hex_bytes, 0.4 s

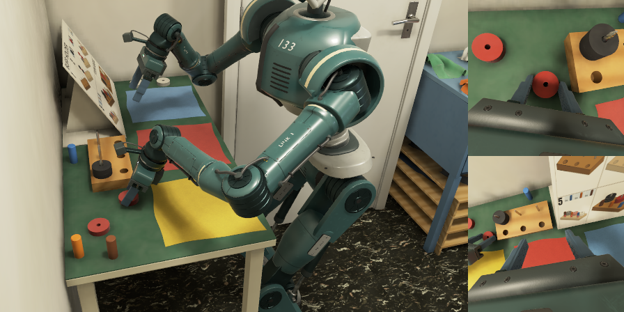R -265 618 1254, -47 87 -15, -30 0 95, 75. L -246 782 978, -50 87 4, 5 -1 100, 51. Base. Camera 1583, 2 55 83, 100 -4 0

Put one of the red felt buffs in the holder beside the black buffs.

80080080080080080051988C81472F80080080090E800800800
